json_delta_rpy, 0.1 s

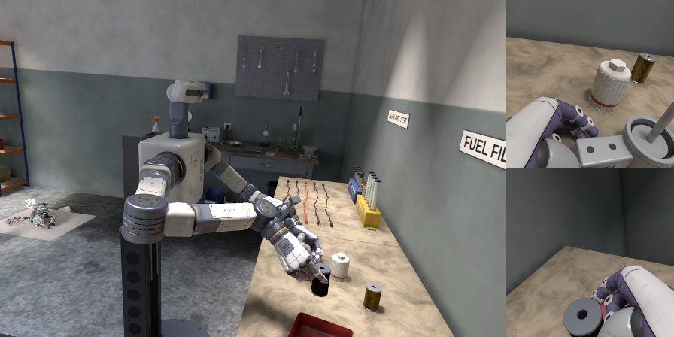R 611 -415 1050, 72 19 -67, 26 -97 0, 25, tips 15 20 124, 15 74 125, 6 45 63, -10 43 56, -22 41 51. L 596 -81 900, 0 -76 -64, -100 0 0, 42, tips 15 -18 124, 24 -75 126, 6 -75 125, -10 -40 66, -22 -39 60. Base. Camera 515 -1205 1531, -13 96 -26, 99 15 7

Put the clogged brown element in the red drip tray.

{"right": {"position": {"x": 1.6, "y": -17.3, "z": -7.9}, "rotation": {"roll": 0.0, "pitch": -0.1, "yaw": -1.9}, "grip": 0.10}}
